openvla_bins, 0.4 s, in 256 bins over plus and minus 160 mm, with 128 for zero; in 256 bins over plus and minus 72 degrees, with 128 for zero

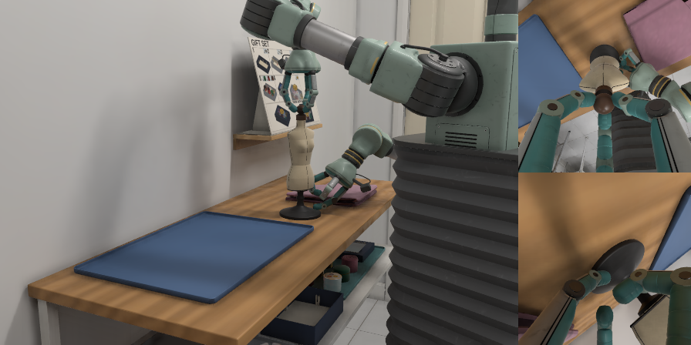R 163 92 1453, -61 79 -5, -73 -59 -36, 10, tips 0 0 146, 16 10 108, -17 10 108. L 115 -175 1383, 0 98 18, 44 -17 88, 20, tips 0 18 147, 17 -11 146, -13 -8 146. Base. Camera 1228, -1 -98 -19

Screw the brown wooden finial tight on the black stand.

128 128 128 128 128 128 28 128 128 128 128 128 128 128 128 128 126 128 128 128 215 145 9 128 128 128 128 128 127 128 128 128 128 128 128
